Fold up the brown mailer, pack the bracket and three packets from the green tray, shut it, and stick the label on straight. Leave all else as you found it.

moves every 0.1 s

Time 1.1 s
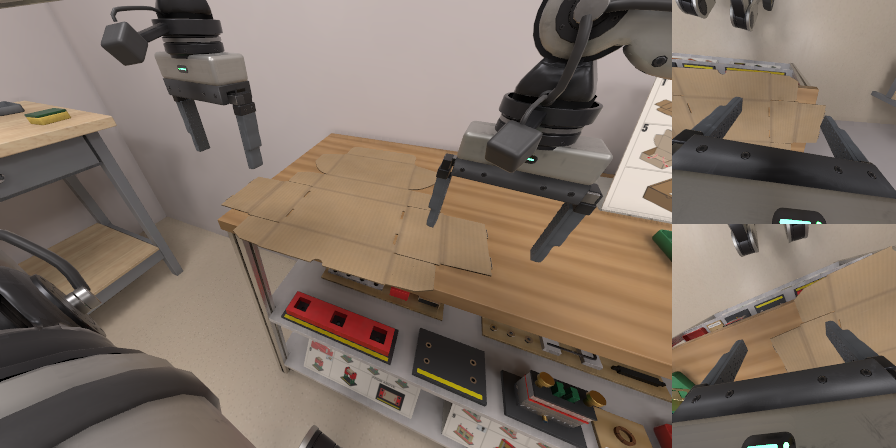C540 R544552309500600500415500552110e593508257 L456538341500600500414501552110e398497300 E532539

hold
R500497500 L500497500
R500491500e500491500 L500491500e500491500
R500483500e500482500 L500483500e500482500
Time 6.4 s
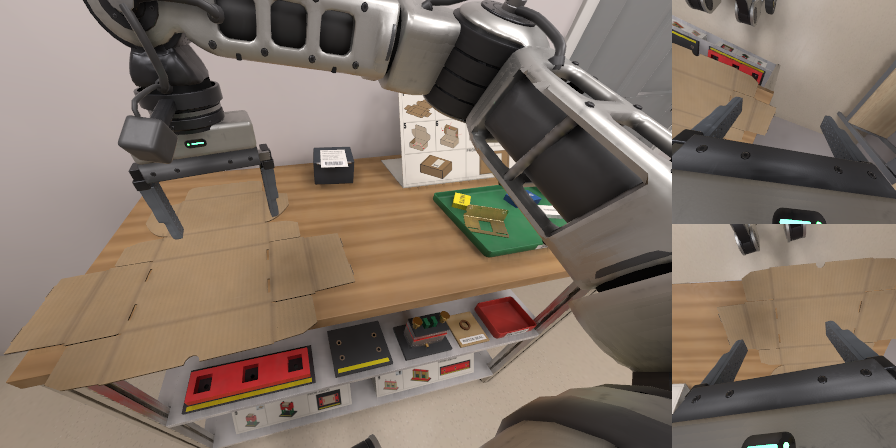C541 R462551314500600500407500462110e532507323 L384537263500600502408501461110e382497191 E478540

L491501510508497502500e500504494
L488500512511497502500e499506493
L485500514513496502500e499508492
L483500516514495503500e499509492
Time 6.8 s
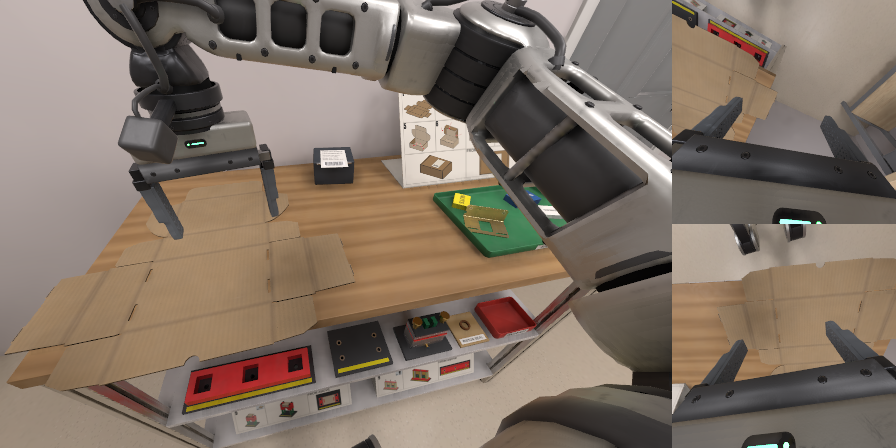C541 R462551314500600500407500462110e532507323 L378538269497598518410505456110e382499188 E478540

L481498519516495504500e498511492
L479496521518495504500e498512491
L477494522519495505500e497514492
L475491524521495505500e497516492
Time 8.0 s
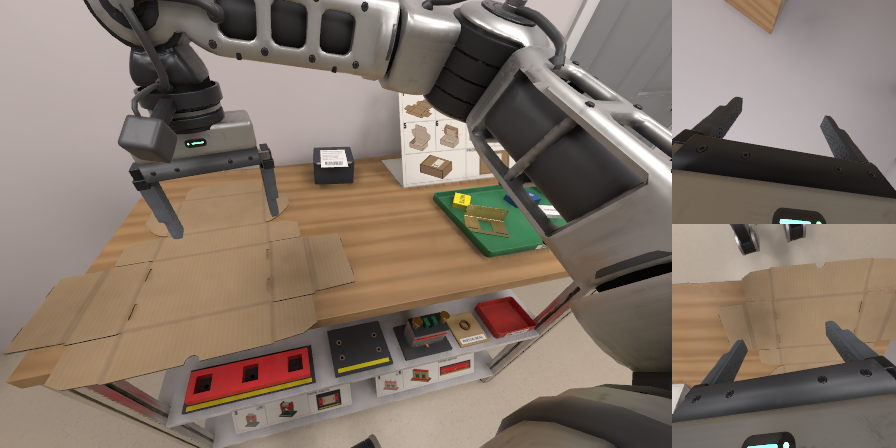C541 R462551314500600500407500462110e532507323 L353518301475534591411529465110e378520183 E478540

L505476532527508507500
L510482532527510506500
L513488529527510505500
L514494524526510504500
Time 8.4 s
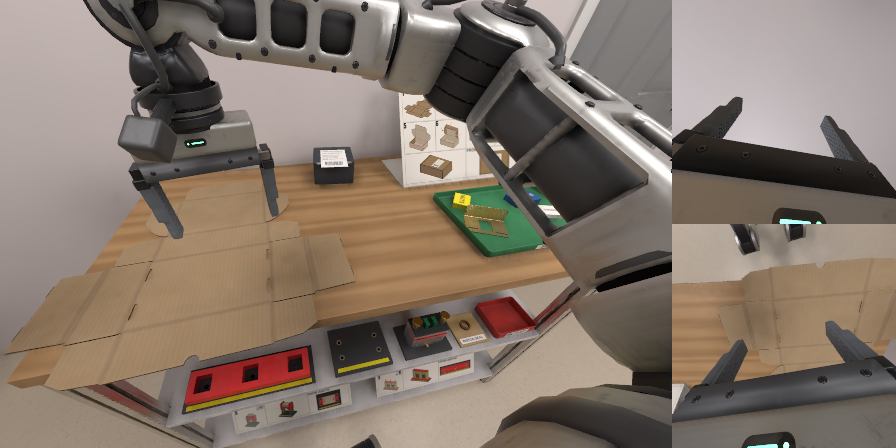C541 R462551314500600500407500462110e532507323 L357510314486494599405530489110e374533191 E478540

L515498518526510505500
L516498512527508508500e500537523
L520498508526506515500e502538525
L527497506523505523500e503530525
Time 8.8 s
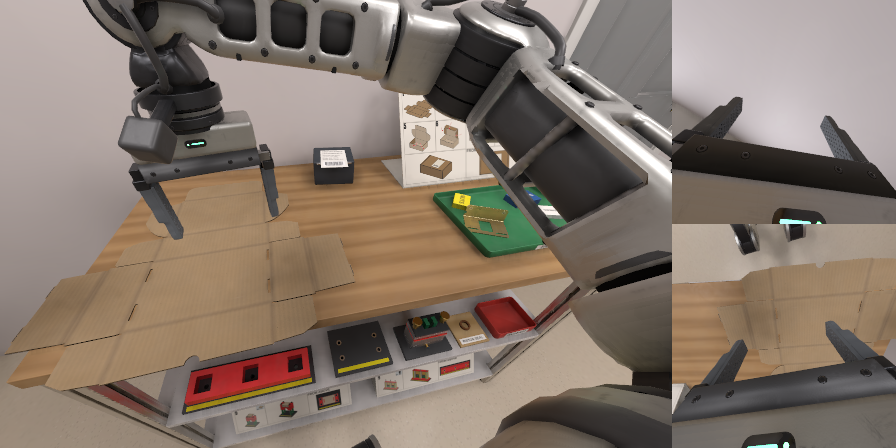C541 R462551314500600500407500462110e532507323 L364509320502456590402517510110e373548201 E478540

L535496507519504529500
L541498509515504531500
L546503511513505533500
L551509512511506535500
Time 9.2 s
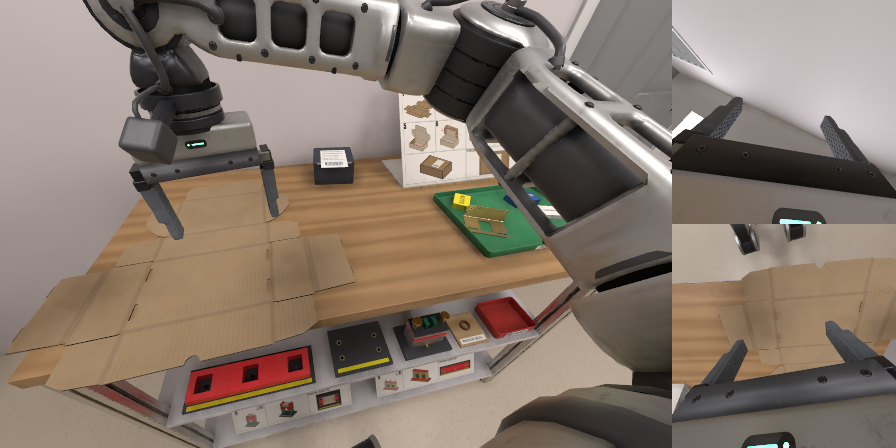C541 R462551314500600500407500462110e532507323 L381509324531443576406469516110e374553212 E478540

L554517512510508535500
L554524510508509535500
L552530509507510536500e502497527
L549536508505512537500e503496527
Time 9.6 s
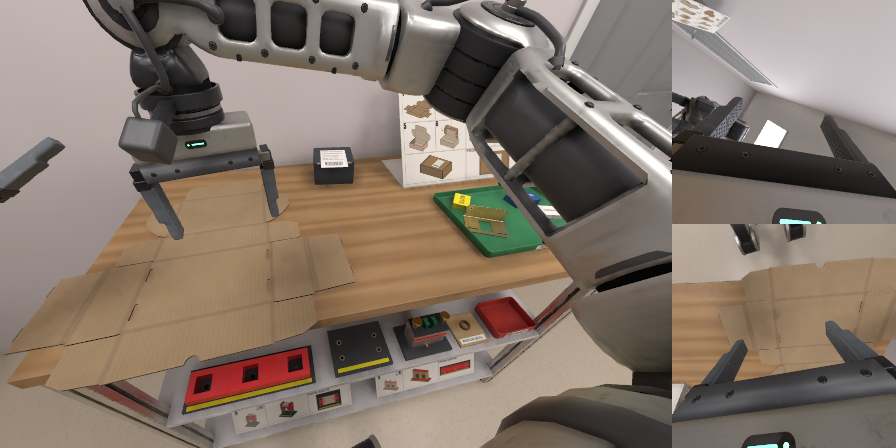C541 R462551314500600500407500462110e532507323 L405518328567460563438424519110e374552223 E478540

L545542508503513537500
L538545506502513536500
L529547504501512535500
L520548502500512535500
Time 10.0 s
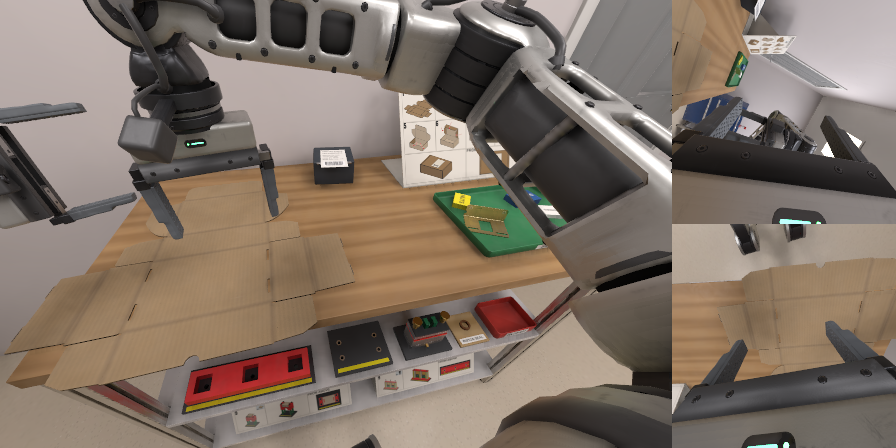C541 R462551314500600500407500462110e532507323 L420534331588495548483404522110e376548234 E478540

L512548501498512535500
L503546500497511534500
L494542499496510533500
L487537499495509532500
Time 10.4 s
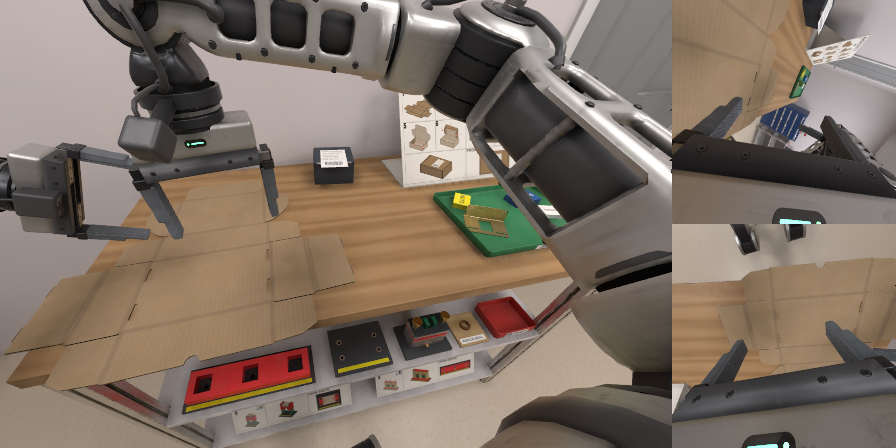C541 R462551314500600500407500462110e532507323 L423557331583547530541412523110e378542243 E478540

L482531499495508530500
L477526498495507528500
L474520497494505527500
L473515498494504525500
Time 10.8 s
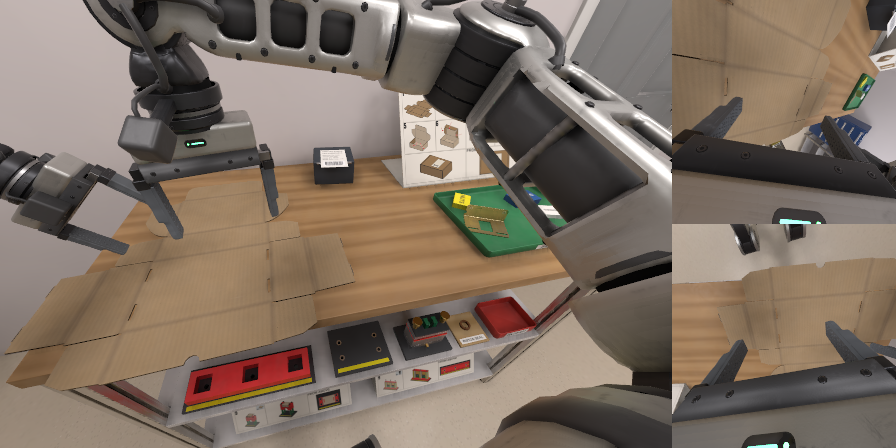C541 R462551314500600500407500462110e532507323 L414568330558579517576439523110e380534249 E478540

L472510498494503523500e506488511
L472506497495502521500e505490510
L474502497495502519500e505490508
L477499498496501517500
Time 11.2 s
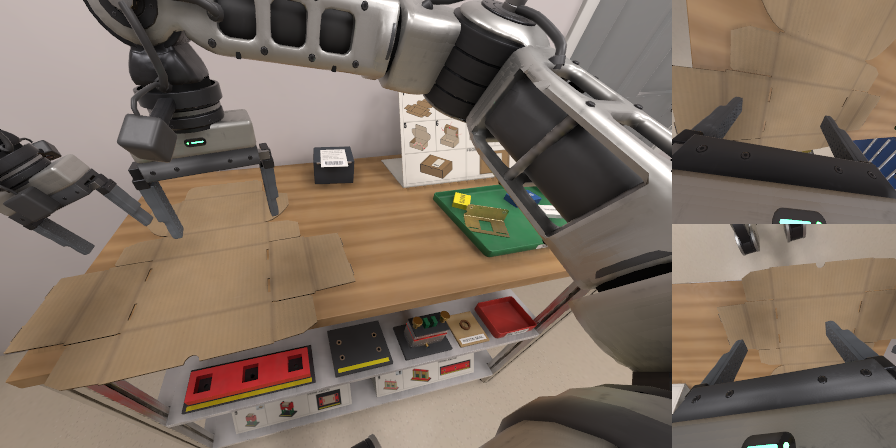C541 R462551314500600500407500462110e532507323 L402571329531595508592468523110e383530253 E478540

L480499498496500514500
L482498498497500511500
L486497498497500509500
L490497499498500507500
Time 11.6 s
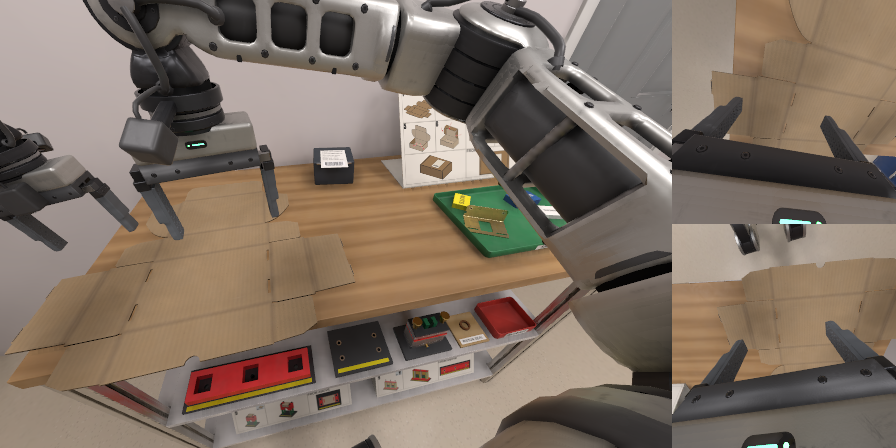C541 R462551314500600500407500462110e532507323 L395570328514599504596486524110e384526255 E478540

L494499499499500504500
hold
hold
hold
hold
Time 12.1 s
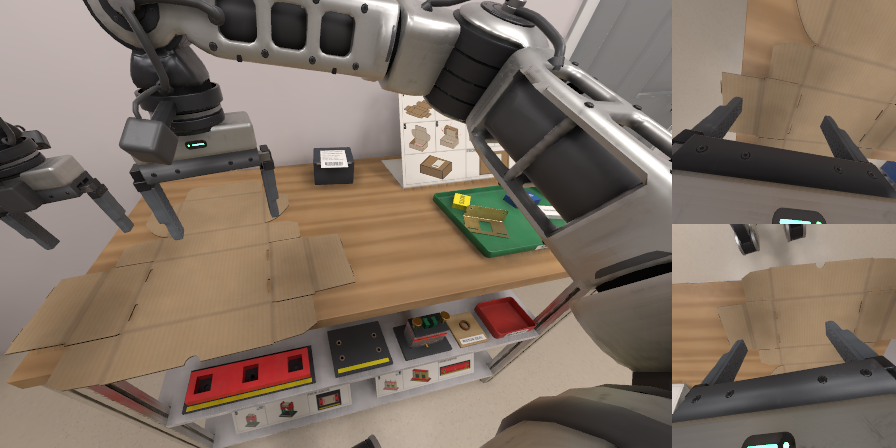C541 R462551314500600500407500462110e532507323 L393570328510599503596489524110e384526255 E478540

R502507508500518500460 L499503502500500500460
R504515516500537500460 L498507503500500500460
R506518520500544500460 L498510504500500500460
R506518520500544500470 L497510504500500500470
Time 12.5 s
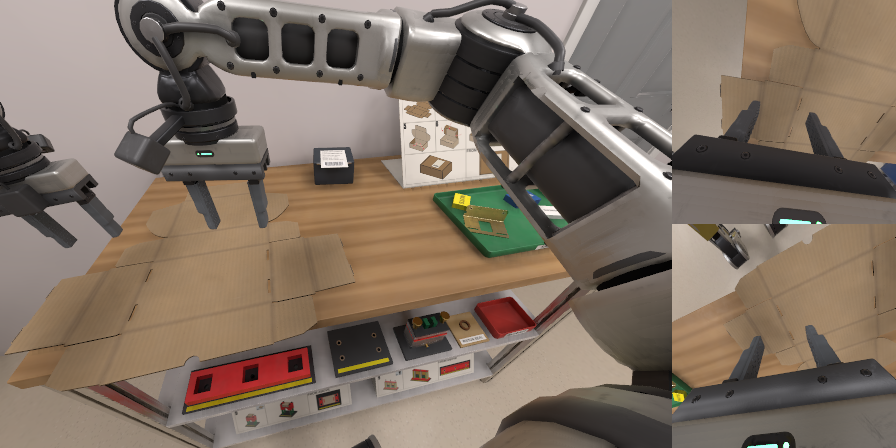C541 R463556320500600500400500504059e535509324 L392573329510599503596489524055e385527256 E478540

R505517520500544500500 L497510504
R505517520500544500500 L497510505
R505517519500544500500 L497509504
R505518519501544500500e506502501 L497509504
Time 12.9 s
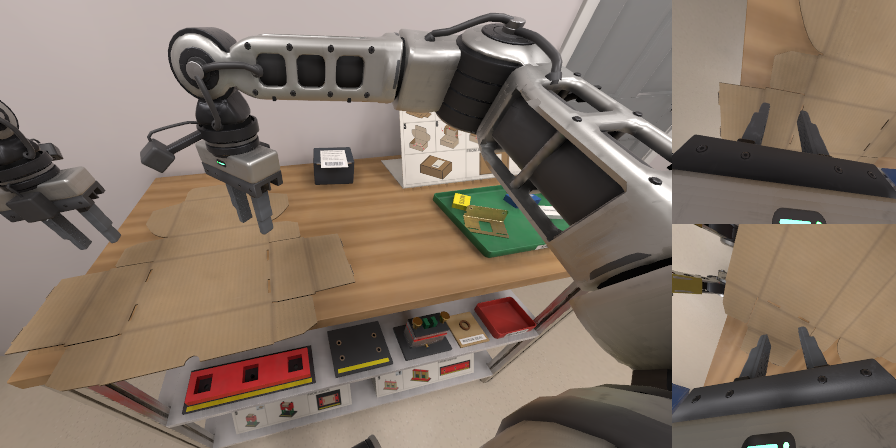C541 R465564328500600500423500564040e537511325 L391577331510599503596489524040e386528257 E478540

R506518519501544500500e505502501 L497510504
R506517520500544501500e505505502 L498510504
R505518520499544501500e504506502 L497509504
R505518520498544501500 L497509504
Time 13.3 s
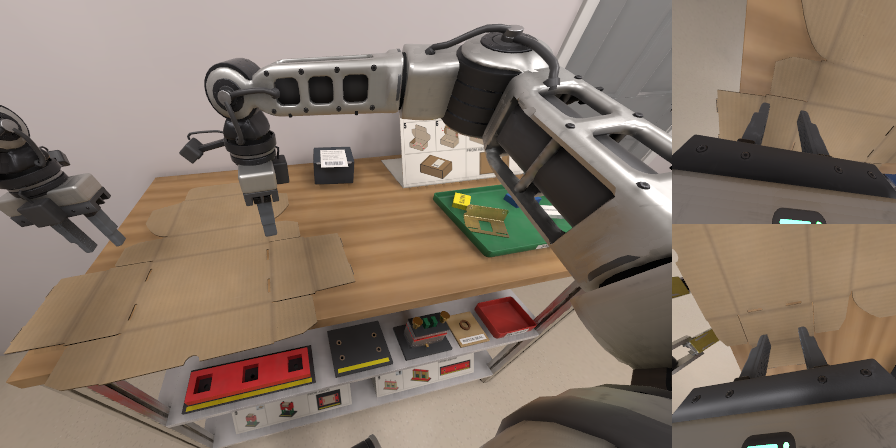C541 R468571337500600499479501598040e539513326 L390580332510599503596489524040e387530259 E478540

R505518520498544501500 L497509504
R505519521498544502500 L498510504
R505519521498544502500 L498510504
R505519521497544502500 L497509504
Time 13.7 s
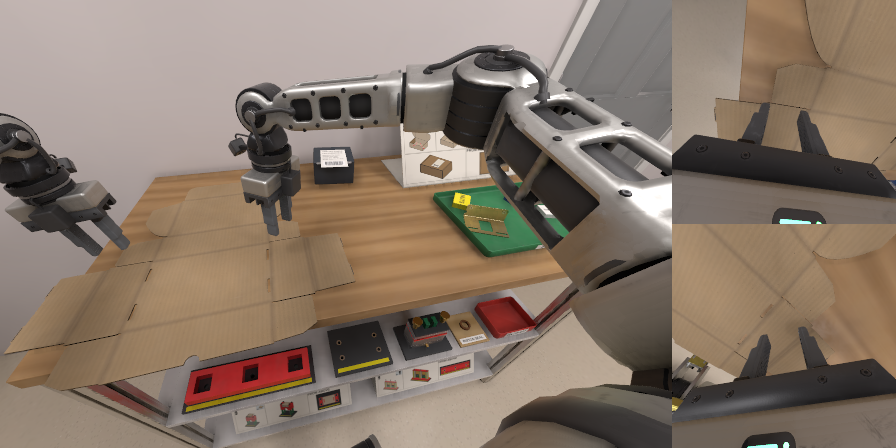C541 R470579346496600497543504590040e541517327 L389585334510599503596489524040e388532261 E478540

R505519520497544502500 L497509504
R505519521497543502500 L498509504
R504517520498540502500 L498509504
R504515517498535501500 L497507504
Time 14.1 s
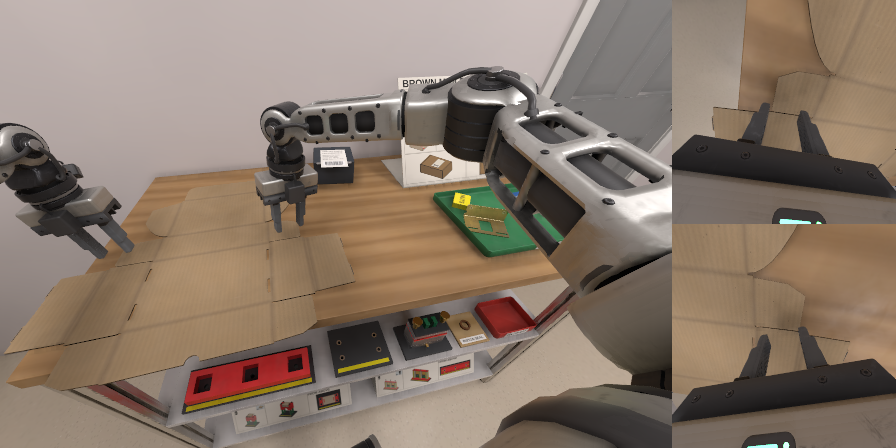C541 R472587355491600497588509547040e542521328 L388589336510599503596489524040e390534263 E478540

R503510511499523501500 L498505502
R501505506500512500500 L499502501
R500502503500506500500e497498500 L500501501
hold
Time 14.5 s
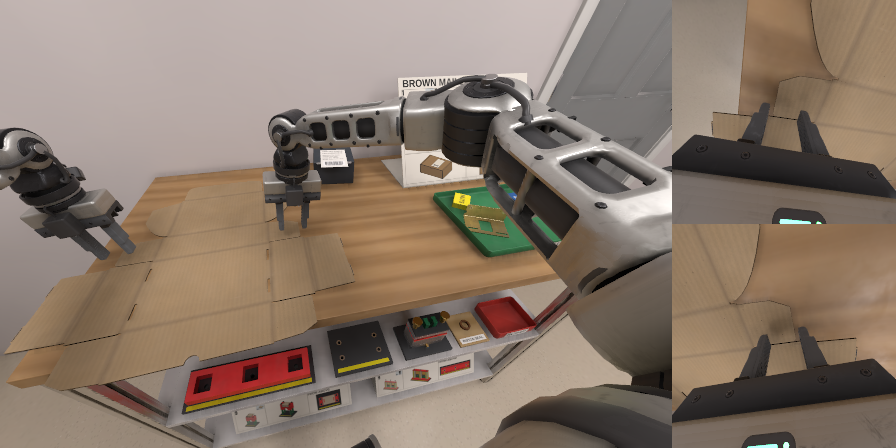C541 R473590358490599497596510524040e542522328 L387590337510599503596489524040e391534264 E478540

hold
R500500500500500500500
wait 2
R500508500 L501508499
R498515499 L503515499
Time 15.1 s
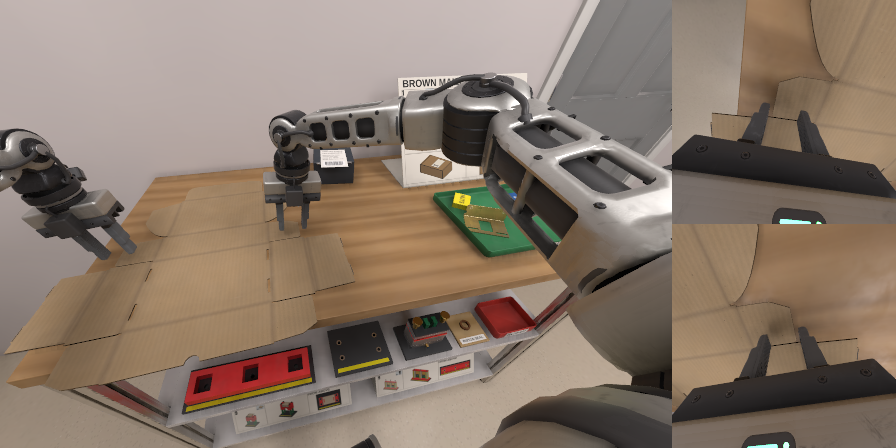C541 R473591358490599497597510524040e542523328 L387591337510599503596489524040e391535264 E478540

R495512499 L505513501
R493504498 L507504502
R494502498 L505500502
R497502499 L502500501
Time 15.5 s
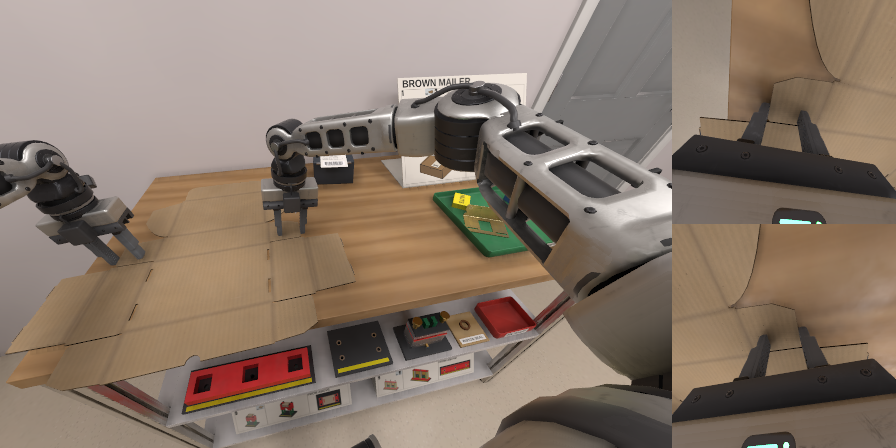C541 R471594358491600498597509524041e539524328 L389594337510599503596490524040e391536264 E478540

R499502502500499501500 L504500502500500500500
R502502506500498501500 L507500503500499500500
R507502513500497501500 L514500505500497500500
R511502518500496501500 L519500507500496499500
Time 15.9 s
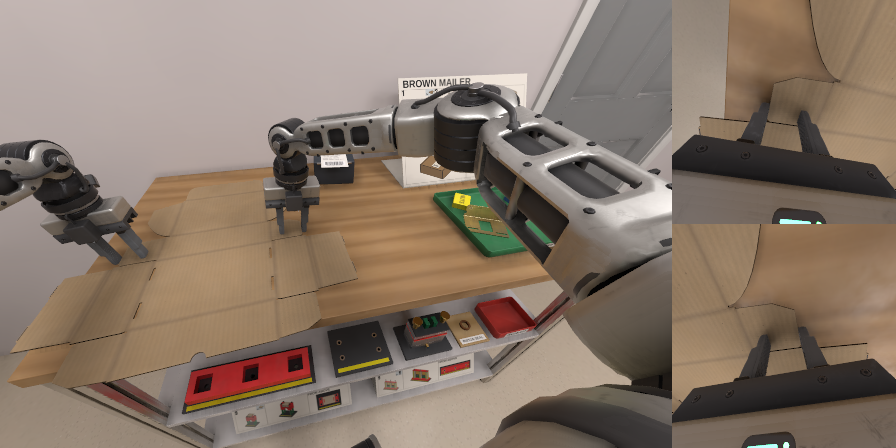C541 R472594359491600497596509525041e540525328 L391594338509600503596491526041e392536264 E478540

R515502522500495501500 L524500509500496499500
R516502523500494501500 L525500509500495499500
R515502522500494501500 L525500509500495499500
R513502519500495501500 L522500508500496499500
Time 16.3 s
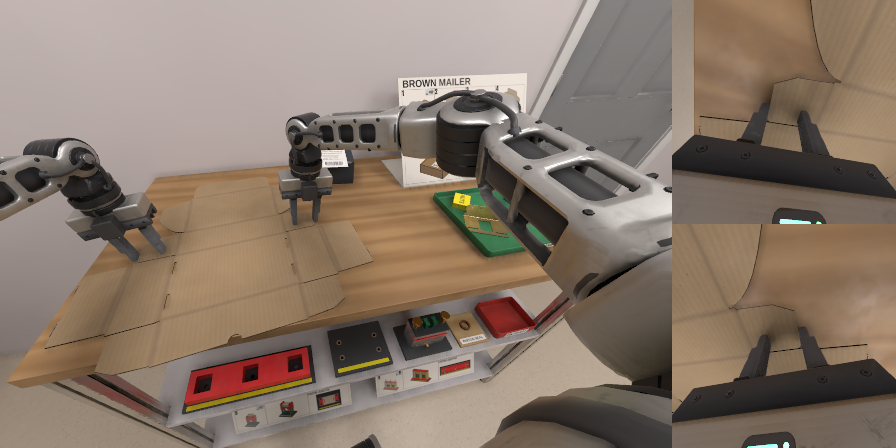C541 R479594369491600496594510533041e541527329 L400595341508600503594491534041e394536267 E478540

R510502515500496501500 L518500507501497499500
R506502510 L513499505
R503502505 L508500503
L505500502500500499500
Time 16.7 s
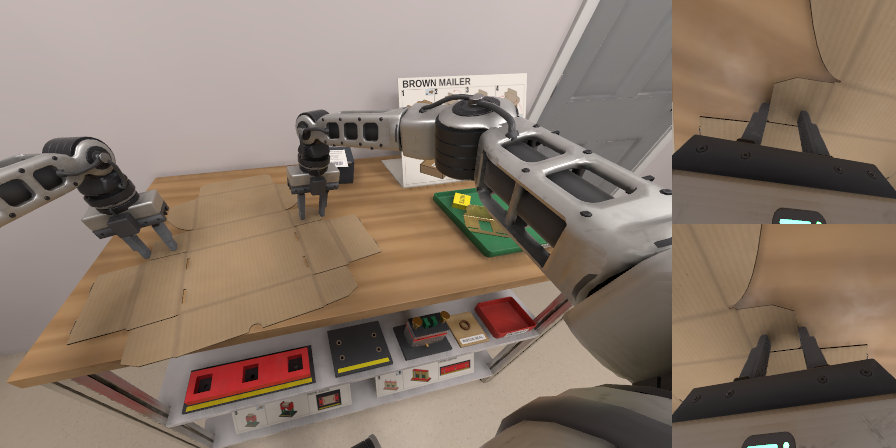C541 R482594373491600496593510536041e541528329 L404594342508600504593491537041e396536268 E478540

hold
hold
R499502499
R498502497 L504499501501502499500
